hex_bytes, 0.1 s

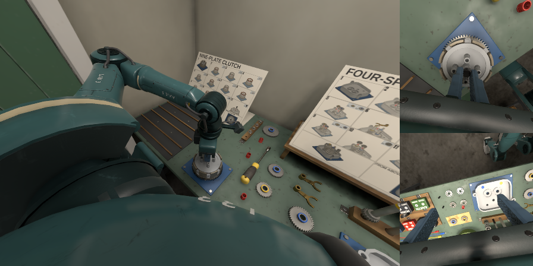R 438 141 -279, 0 100 0, -72 0 69, 110. L 28 400 270, 0 100 0, -15 -1 -99, 14. Base. Head 44 46. Camera 493, 0 72 69, 100 0 0

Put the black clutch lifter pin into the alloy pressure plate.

8008008008008008000007FF7FA801800800800C3C800800800800800
